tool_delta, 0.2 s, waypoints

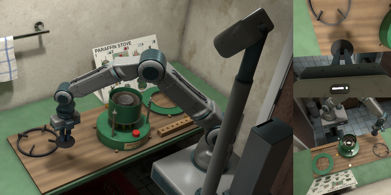R -207 1084 1182, -1 100 0, 80 1 60, 13. Base. Camera 1253, 7 58 81, 99 -12 0

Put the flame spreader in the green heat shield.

R507545468499500500496 B500500500
